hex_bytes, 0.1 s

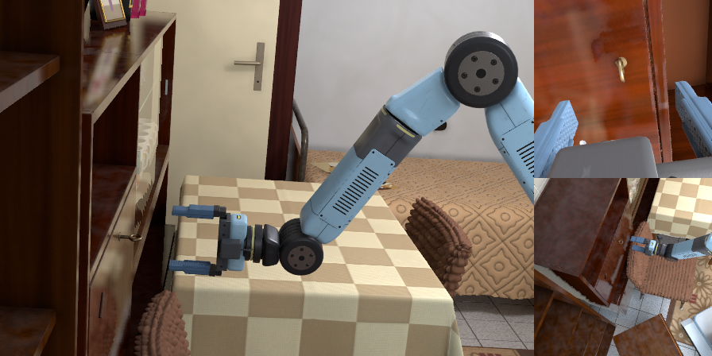R -120 509 1373, -100 0 -4, 0 -100 0, 94. Camera 1554, 2 27 96, 100 -8 0

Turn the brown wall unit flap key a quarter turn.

80280380A8008008006CF
